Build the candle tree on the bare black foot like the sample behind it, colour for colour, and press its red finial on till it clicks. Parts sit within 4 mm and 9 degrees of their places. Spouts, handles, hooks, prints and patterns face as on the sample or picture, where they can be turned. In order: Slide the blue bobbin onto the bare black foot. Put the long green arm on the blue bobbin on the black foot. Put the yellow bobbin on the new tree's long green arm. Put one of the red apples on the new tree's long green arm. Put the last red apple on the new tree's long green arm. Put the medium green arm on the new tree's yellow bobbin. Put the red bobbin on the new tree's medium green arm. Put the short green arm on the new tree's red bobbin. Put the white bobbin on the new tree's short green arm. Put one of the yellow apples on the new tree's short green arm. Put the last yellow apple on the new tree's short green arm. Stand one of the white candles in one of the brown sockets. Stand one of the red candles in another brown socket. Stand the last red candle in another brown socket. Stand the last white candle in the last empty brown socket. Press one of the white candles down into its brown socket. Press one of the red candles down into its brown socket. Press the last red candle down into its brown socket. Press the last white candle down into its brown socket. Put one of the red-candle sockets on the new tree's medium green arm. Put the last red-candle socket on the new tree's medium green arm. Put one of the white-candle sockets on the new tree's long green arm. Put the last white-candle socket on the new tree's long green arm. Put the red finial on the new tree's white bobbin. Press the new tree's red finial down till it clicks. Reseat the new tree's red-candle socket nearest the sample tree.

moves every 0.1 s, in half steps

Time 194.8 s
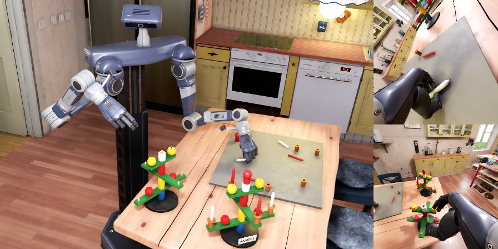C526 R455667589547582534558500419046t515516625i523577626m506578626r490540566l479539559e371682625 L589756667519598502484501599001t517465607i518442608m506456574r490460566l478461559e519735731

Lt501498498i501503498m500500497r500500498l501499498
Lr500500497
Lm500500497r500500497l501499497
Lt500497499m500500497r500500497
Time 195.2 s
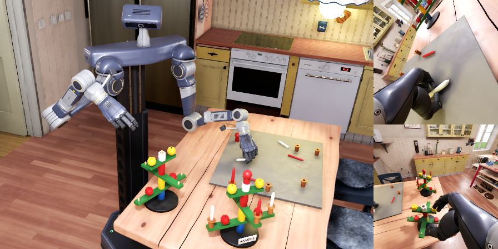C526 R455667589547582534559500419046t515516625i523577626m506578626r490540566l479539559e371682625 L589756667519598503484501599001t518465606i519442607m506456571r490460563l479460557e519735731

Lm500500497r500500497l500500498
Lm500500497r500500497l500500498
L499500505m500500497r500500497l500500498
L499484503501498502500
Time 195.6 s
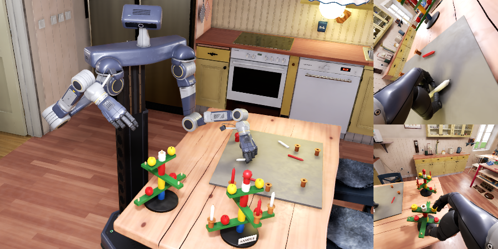C526 R455667589547582534558500419046t515516625i523577626m506578626r490540566l479539559e371682625 L588756668519598503484500599001t518465606i519442607m506456567r490460559l478460554e519735731

L499466498500496504500i500503499m500500497r500499498l500499498
L503468486497488514500
L506482475495480522500t500499499i500502500m501500500r500498500
L506490471494476525500m500500502r500499501l501500501
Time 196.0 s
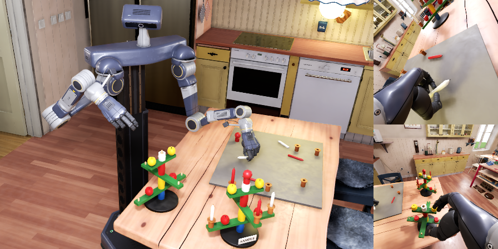C526 R455667589547582534558500419046t515516625i523577626m506578626r490540566l479539559e371682625 L589750663507600502473500596002t518466606i518442608m507456565r490458558l478459552e524734727

L507490473493474523500r500500502l501501502
L507490473491474524500t500497499m500500502
L509490473490474525500
L510490475487474524500
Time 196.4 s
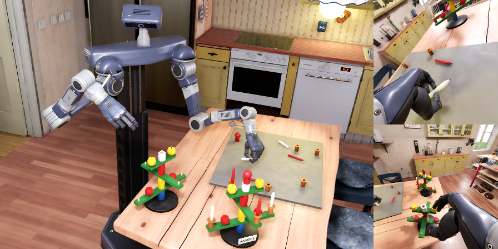C526 R455667589547582534558500419046t515516625i523577626m506578626r490540566l479539559e371682625 L590748656488599495454499589001t517465606i518442608m507456568r490459560l479460554e528731722

L510490475486474523500
L510490478486474520500
L512490477485474521500
L512492477485474521500
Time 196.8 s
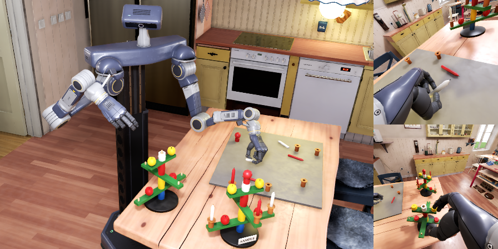C526 R455667589547582534558500419046t515516625i523577626m506578626r490540566l479539559e371682625 L592746650473594480438499578001t517465606i518442608m507456568r490459560l479460554e530729718

L513492478484474519500
L514492480481474519500
L515492482480474517500
L515492482480476517500
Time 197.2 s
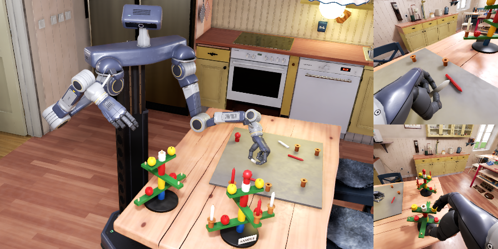C526 R455667589547582534558500419046t515516625i523577626m506578626r490540566l479539559e370682625 L595744644466586461423499564001t517465606i518442608m507456568r490459560l479460554e530729717

L512494481480476517500
L515492482479474515500
L516494483478474514500
L516494483477474512500
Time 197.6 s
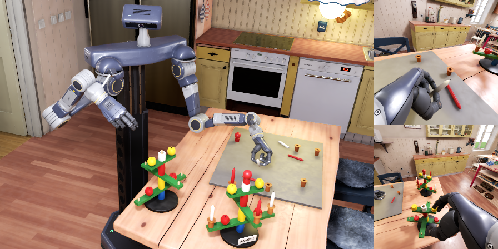C526 R455667589547582534558500419046t515516625i523577626m506578626r490540566l479539559e371682625 L598743639466574442413498549001t517465606i518442608m507456568r490459560l479460554e527729716

L516494483477474512500
L516492483477474512500t501499500i501503498
L518492484476474510500
L518494484475474508500
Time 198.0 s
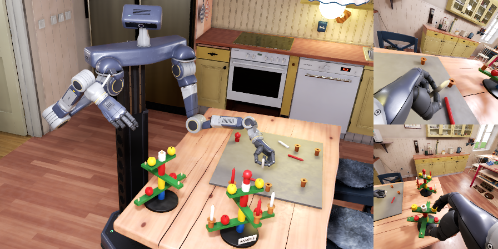C526 R455667589547582534558500419046t515516625i523577626m506578626r490540566l479539559e371682625 L602741634474559423405497531002t518466607i519443607m507456568r490459560l479460554e524731716

L517496485474474507500
L518494484475474506500
L519494486474474504500
L519494486473474502500
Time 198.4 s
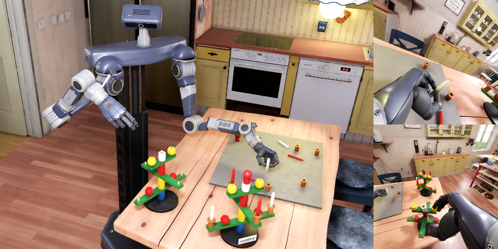C526 R455667589547582534558500419046t515516625i523577626m506578626r490540566l479539559e371682625 L607739629488541410401497512002t518466607i519443607m507456568r490459560l479460554e520732716

L519494486473474502500
L521492485475474501500
L520494488477476500500
L515496491481482500500
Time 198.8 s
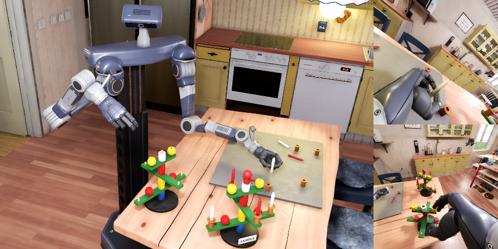C526 R455667589547582534558500419046t515516625i523577626m506578626r490540566l479539559e371682625 L612737626505524403400497494002t518466607i519443607m507456568r490459560l479460554e517732715

L511498495488488500500
L506496499495492499500
hold
hold
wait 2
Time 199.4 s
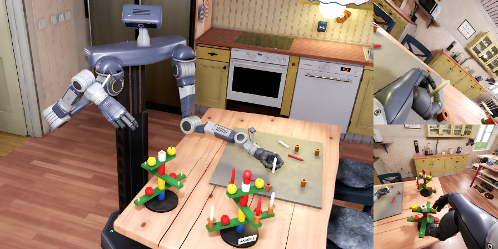C526 R455667589547582534558500419046t515516625i523577626m506578626r490540566l479539559e370682625 L613737625510520403401497489002t518466607i519443607m507456568r490459560l479460554e517732715

L499500503
L498500504
hold
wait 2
L493500485
